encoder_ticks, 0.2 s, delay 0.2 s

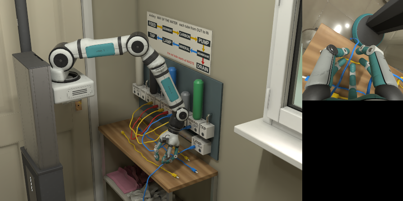R joints 32 74 81 -16 47 -88, 430 -288 881, -41 2 -91, 33 94 -13, 38, tips 0 -27 146, 26 -8 147, 16 22 147, -16 22 146, -26 -9 147. Torso joints 935. Base. Camera -578 -1834 1956, 48 79 -38, 85 -52 -1
2410,2889,2975,1868,2585,1049,38,0,-27,146,26,-8,147,16,22,147,-16,22,146,-26,-9,147,935,0,0,2048

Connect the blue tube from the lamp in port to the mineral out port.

2416,2935,2963,1853,2550,1059,38,0,-26,147,25,-8,146,15,22,146,-16,23,146,-25,-9,147,935,0,0,2048
